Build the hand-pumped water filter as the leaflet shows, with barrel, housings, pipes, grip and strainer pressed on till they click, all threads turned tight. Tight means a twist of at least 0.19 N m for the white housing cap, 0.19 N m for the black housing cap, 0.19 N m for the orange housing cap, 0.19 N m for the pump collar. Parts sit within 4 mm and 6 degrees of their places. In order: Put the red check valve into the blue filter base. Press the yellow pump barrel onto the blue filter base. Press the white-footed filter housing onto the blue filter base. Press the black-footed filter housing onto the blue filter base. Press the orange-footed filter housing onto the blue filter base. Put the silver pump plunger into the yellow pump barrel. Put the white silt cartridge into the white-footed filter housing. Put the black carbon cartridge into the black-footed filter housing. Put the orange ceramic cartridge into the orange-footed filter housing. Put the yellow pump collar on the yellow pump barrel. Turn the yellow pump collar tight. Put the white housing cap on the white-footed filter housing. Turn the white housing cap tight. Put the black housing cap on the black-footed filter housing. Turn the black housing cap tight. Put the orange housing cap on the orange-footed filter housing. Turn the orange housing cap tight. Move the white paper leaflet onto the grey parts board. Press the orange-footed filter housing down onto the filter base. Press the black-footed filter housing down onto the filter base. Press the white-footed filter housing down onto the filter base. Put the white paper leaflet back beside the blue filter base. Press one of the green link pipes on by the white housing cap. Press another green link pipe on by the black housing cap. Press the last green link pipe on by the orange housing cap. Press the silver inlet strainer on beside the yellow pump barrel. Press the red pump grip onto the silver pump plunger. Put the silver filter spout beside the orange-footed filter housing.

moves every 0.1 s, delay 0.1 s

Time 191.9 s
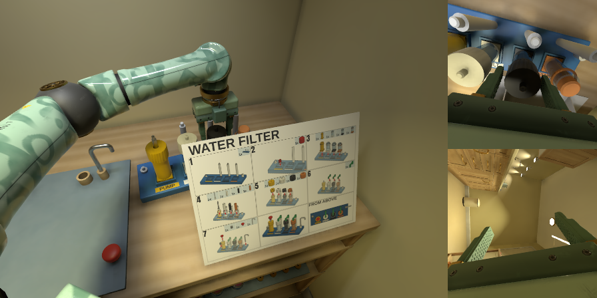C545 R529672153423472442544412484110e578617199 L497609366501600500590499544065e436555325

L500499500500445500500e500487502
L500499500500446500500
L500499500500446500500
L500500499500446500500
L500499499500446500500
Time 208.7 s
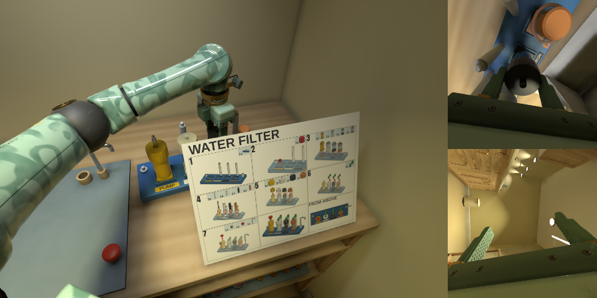C545 R529672153423472442544412484110e579617199 L497609366501600499551499414056e438563324

hold
hold
hold
L500501500500501500500
L500499500500500500510
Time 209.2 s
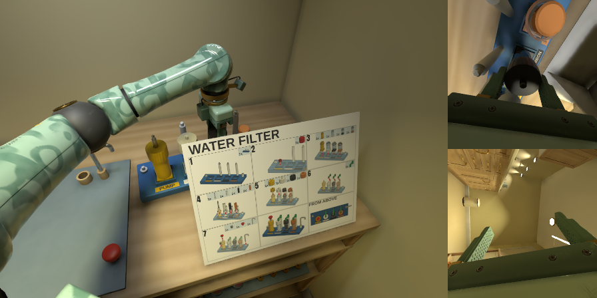C545 R529672153423472442544412484110e579617199 L497609366500600499546499411056e438564324

hold
L500499499500500500500
hold
hold
hold
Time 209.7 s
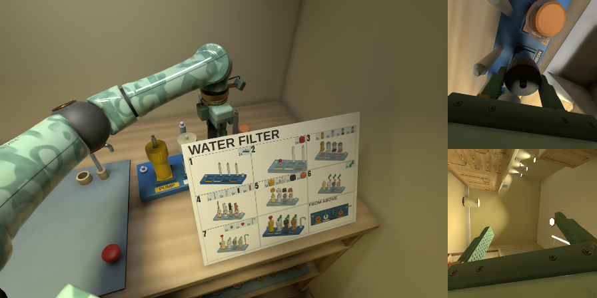C545 R529672153423472442544412484110e579617199 L497609365501600499546499411063e438563324

L500498500
L500494500
L500486500
L499473500
L495464502500497500500
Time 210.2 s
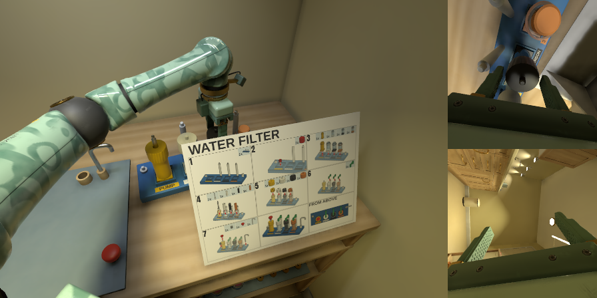C545 R529672153423472442544412484110e579617199 L497603365501600499546499411066e438560325

L478468509501485499500
L460478516501471498506
L448489519501464498500
L444497519502461498500
L444500517503460498500
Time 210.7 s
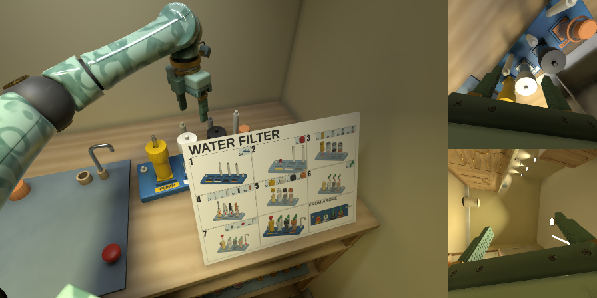C545 R529672153423472442544412485110e579617199 L475593374503600502585499447072e422552323

L444501514503460499500
L444505511503460500500
L444509508503459500500
L444512505503459501500
L445514503502460501500
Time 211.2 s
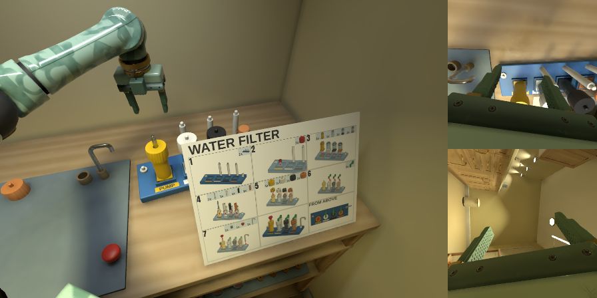C545 R529672153423472442544412484110e579617199 L444596380499600509597499523072e404551315

L445515500502460502500
L446514497503460502500
L446515493503460502500
L446515490502460503500
L447514487501460503500
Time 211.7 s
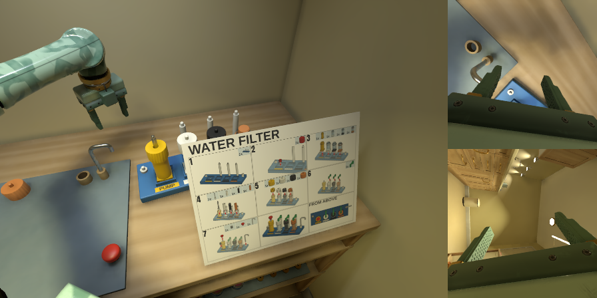C545 R529672153423472442544412484110e579617199 L414605378488599508553499585072e392551306

L448514485501460503500
L448515481501460503500
L449515478500459503500
L450514475499459503500
L451514473499460503500
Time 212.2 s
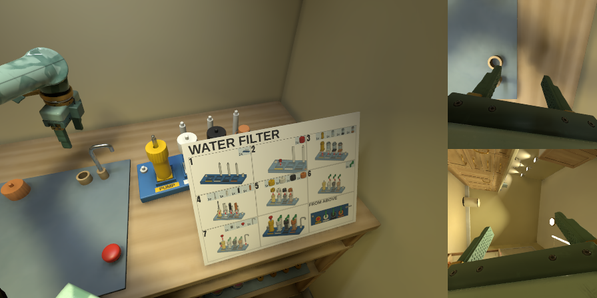C545 R529672153423472442544412484110e579617199 L388613369481598497485500599072e386551300

L452515470499460503500
L452515467499460503500
L454514465498460502500
L457513464498462502500
L464511468498468501500
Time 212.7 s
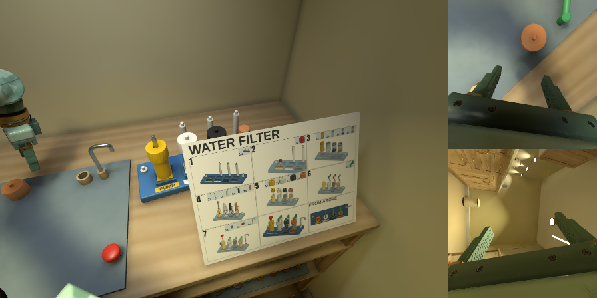C545 R529672153423472442544412484110e579617199 L359622349486597479416500554072e379550291

L472509474498475501500
L480508481499482501500
L487507487499488500500
L493504493499494500500
hold
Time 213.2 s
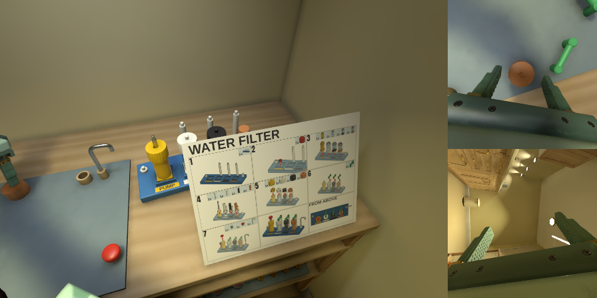C545 R529672153423472442544412484110e579617199 L349626340494596473403501526072e379551290

hold
L501499500
hold
L500500500
L501504502501500500500
L502508504
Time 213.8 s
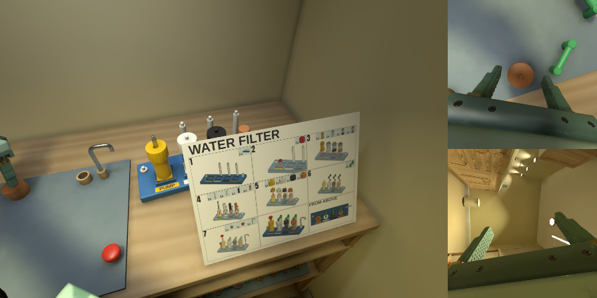C545 R529672153423472442544412484110e579617199 L349627340493596473403501525072e379552290

L501513503501500500500
L501517501
L500519500
L500518500
L500514500
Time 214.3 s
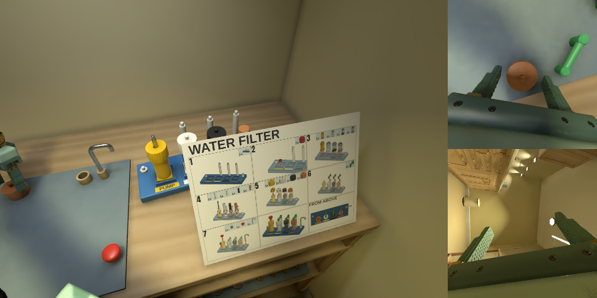C545 R529672153423472442544412484110e579617199 L349634341494596474403500525072e382556293

L500509500
L500504500
hold
hold
L500500500500500500475
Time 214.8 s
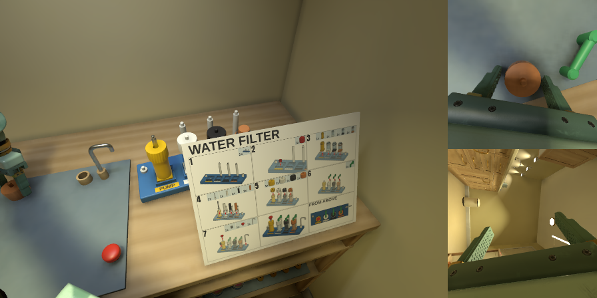C545 R529672153423472442544412484110e579617199 L349639341494596474403500525072e383559295

hold
hold
hold
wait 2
L504487501500499500500e494488497
L510475504500497500500
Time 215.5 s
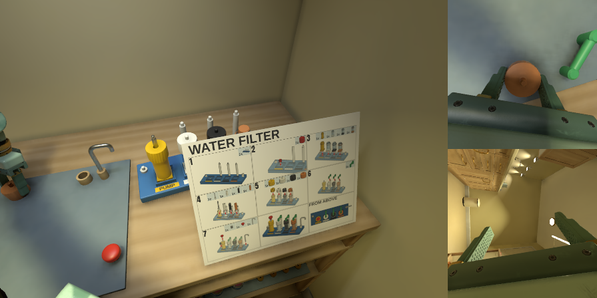C545 R529672153423472442544412485110e579617199 L350638341494596474403500525055e384559295

L524468509500494500500
L537466515500491500500
L545465519500489500500
L549465520500488499500
L551465519499487499500
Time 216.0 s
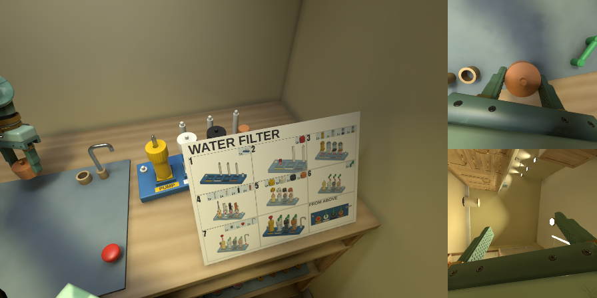C545 R529671153423472442544412484110e579617199 L367620348497597474401499510055e380550292

L551465519499487499500
L552464519500487500500
L553466518500487500500
L555473516500487499500
L558480516500486499500
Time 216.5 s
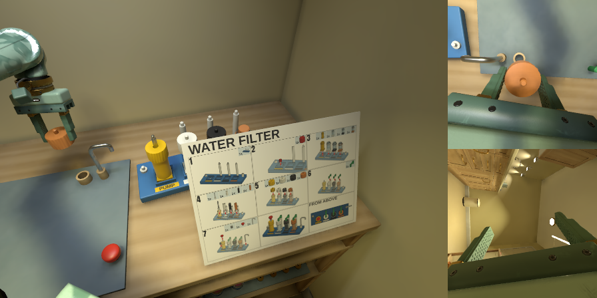C545 R529671153423472442544412484110e579617199 L395601358503596474401500486055e385546299

L560486517500485500500
L562490516500485499500
L562492514500485499500e524493521
L562492513500485499500
L563492512500485499500
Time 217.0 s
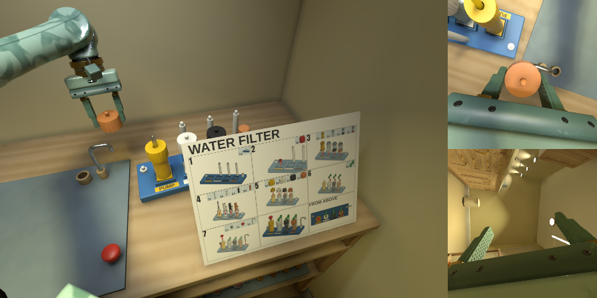C545 R529671153423472442544412484110e579617199 L433594367512596476410500456055e400542313

L563493511501485500500
L563493509501485500500
L563493508500485499500
L563495507500485499500
L563498506501485499500
